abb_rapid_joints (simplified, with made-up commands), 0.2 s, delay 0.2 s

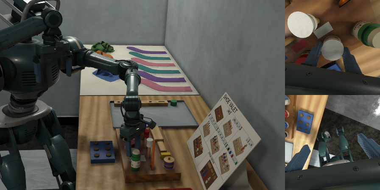R joints 123 30 -83 91 -59 112 -105, 396 -117 399, 0 0 -100, -10 -100 0, 110. L joints 86 20 -93 66 -95 82 54, 583 120 72, 7 1 -100, 13 -99 0, 47. Torso joints 357. Base. Camera 1449 -822 859, -61 69 -39, 73 68 5
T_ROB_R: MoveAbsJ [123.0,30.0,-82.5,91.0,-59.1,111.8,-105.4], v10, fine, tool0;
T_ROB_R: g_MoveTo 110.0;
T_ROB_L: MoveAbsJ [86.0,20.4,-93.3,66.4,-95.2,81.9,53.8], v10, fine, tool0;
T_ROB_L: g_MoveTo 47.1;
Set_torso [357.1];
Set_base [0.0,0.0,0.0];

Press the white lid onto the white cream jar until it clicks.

T_ROB_R: MoveAbsJ [122.8,29.8,-82.6,90.5,-59.3,111.8,-105.8], v10, fine, tool0;
T_ROB_L: MoveAbsJ [84.5,19.7,-93.8,64.9,-95.9,80.4,53.3], v50, fine, tool0;
T_ROB_L: g_MoveTo 37.2;
